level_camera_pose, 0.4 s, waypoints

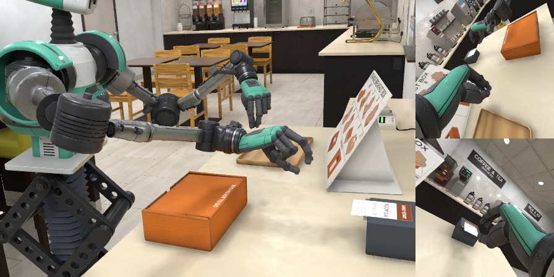R 187 341 925, 69 67 -29, 60 -74 -29, 24, tips 15 28 124, 24 67 126, 6 66 126, -10 40 66, -22 39 59. L 119 342 1289, 5 98 -17, -23 18 96, 0, tips 15 -42 124, 24 -50 125, 5 -50 125, -10 -41 60, -22 -41 54. Base. Camera 495, -2 28 96, 100 5 0
R547585481569567471560426471024t500500500i500500500m500500500r500500500l500500500 L530586572505598483477518596000t500500500i500500500m500500500r500500500l500500500 B500500500

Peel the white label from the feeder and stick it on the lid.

R558589470569568473563426475023r500501499 L530586573506598483476518596000t500498499i499501499m500501499l501500500
